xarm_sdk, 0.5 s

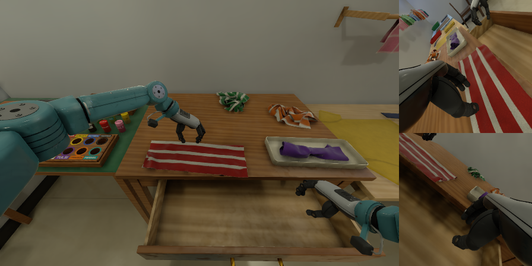R 373 -332 840, 16 18 -97, 98 9 18, 40, tips 15 20 124, 21 75 125, 4 75 126. L 591 36 897, 0 -1 -100, -7 100 -1, 40, tips 15 -19 124, 21 -74 126, 4 -75 125. Base. Head 0 42. Camera 176 0 1308, 74 0 -67, 0 -100 0
right.set_servo_cartesian([373.0, -331.6, 839.7, 169.6, -9.2, 96.7])
right.set_gripper_position(353)
right.move_thumb(15.1, 19.7, 124.3)
right.move_index(21.3, 74.7, 125.1)
right.move_middle(4.2, 74.6, 125.6)
left.set_servo_cartesian([591.2, 35.9, 897.2, -179.2, -0.1, -176.1])
left.set_gripper_position(355)
left.move_thumb(15.3, -19.1, 124.2)
left.move_index(21.4, -73.9, 125.6)
left.move_middle(4.4, -74.7, 124.9)
base.move(0.0, 0.0, 0.0)
head.move(0.1, 42.1)

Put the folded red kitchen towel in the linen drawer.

right.set_servo_cartesian([426.5, -300.1, 859.7, 179.8, -4.3, 103.2])
right.set_gripper_position(354)
right.move_thumb(15.2, 19.5, 124.3)
right.move_middle(4.3, 74.9, 125.6)
left.set_servo_cartesian([595.4, 35.0, 897.2, -179.2, -0.2, -176.1])
left.set_gripper_position(352)
left.move_thumb(15.4, -19.0, 124.2)
left.move_index(21.3, -73.9, 125.6)
left.move_middle(4.4, -74.7, 124.8)
base.move(0.1, 0.0, 0.0)
